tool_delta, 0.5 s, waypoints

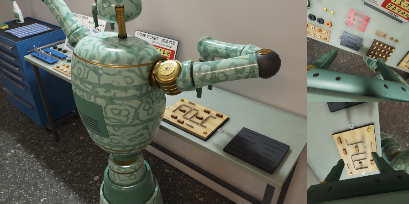R 210 622 1055, 1 100 0, -66 1 -75, 80. L -295 458 1538, 0 100 0, 84 0 -54, 110. Base. Camera 1692, -2 54 84, 100 3 0

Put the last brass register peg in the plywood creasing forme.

done
